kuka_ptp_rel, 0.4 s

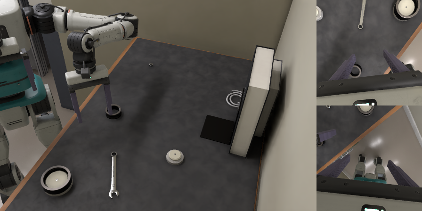R joints 121 2 -88 83 -59 96 -97, 368 62 219, 0 0 -100, 0 -100 0, 128. L joints 79 65 -63 119 84 -98 48, 442 292 92, 22 -2 -98, -6 -100 0, 94. Torso joints 372. Camera 1204 148 842, -65 33 -68, 44 90 2

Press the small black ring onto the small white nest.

R: PTP_REL {A1 0.30, A2 -0.08, A3 0.23, A4 -0.58, A5 0.25, A6 0.48, A7 -0.28}
L: PTP_REL {A1 -5.21, A2 23.48, A3 2.75, A4 12.07, A5 2.73, A6 11.38, A7 -6.35}
SET_torso({t1 -4.2})
